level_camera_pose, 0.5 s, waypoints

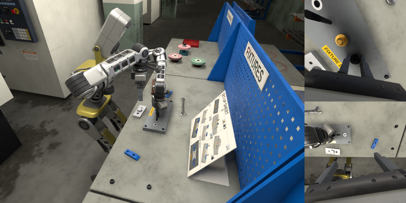R -47 487 759, 0 100 0, -1 0 -100, 110. L 54 758 907, 0 100 0, 52 0 -86, 28. Base. Camera 797, 1 59 81, 100 -2 0
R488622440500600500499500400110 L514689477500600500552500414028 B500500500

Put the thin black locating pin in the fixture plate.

L514690477500600500552500414044
